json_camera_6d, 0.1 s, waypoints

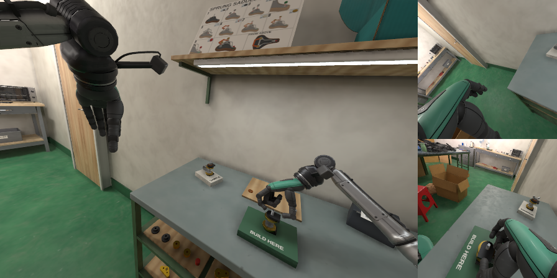R 208 245 448, -28 95 -10, -86 -21 47, 28, tips 16 17 107, 16 77 108, 6 43 74, -10 40 66, -22 39 60. L -229 0 337, -10 96 27, 51 29 -81, 96, tips 15 12 123, 21 -106 124, 4 -106 125, -13 -107 122, -28 -104 102. Base. Camera 1280, 10 -96 -27
{"right": {"position": [0.208, 0.245, 0.448], "rotation": [-0.430, -0.215, -0.877, -0.858, -0.206, 0.471], "gripper": 0.028, "thumb": [0.016, 0.017, 0.107], "index": [0.016, 0.077, 0.108], "middle": [0.006, 0.043, 0.074], "ring": [-0.010, 0.040, 0.066], "little": [-0.022, 0.039, 0.060]}, "left": {"position": [-0.229, 0.000, 0.337], "rotation": [0.853, -0.057, 0.519, 0.512, 0.285, -0.810], "gripper": 0.096, "thumb": [0.015, 0.012, 0.123], "index": [0.021, -0.106, 0.124], "middle": [0.004, -0.106, 0.125], "ring": [-0.013, -0.107, 0.122], "little": [-0.028, -0.104, 0.102]}, "base": [0.000, 0.000, 0.000]}

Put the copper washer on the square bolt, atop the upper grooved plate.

{"right": {"position": [0.211, 0.202, 0.488], "rotation": [-0.560, -0.254, -0.788, -0.755, -0.235, 0.612], "gripper": 0.020, "thumb": [0.017, 0.022, 0.107], "index": [0.017, 0.070, 0.108], "middle": [0.006, 0.044, 0.074], "ring": [-0.010, 0.040, 0.067], "little": [-0.021, 0.039, 0.059]}, "left": {"position": [-0.229, 0.000, 0.337], "rotation": [0.853, -0.057, 0.519, 0.512, 0.286, -0.810], "gripper": 0.096, "thumb": [0.015, 0.012, 0.123], "index": [0.021, -0.106, 0.124], "middle": [0.004, -0.106, 0.125], "ring": [-0.013, -0.107, 0.122], "little": [-0.028, -0.104, 0.102]}, "base": [0.000, 0.000, 0.000]}
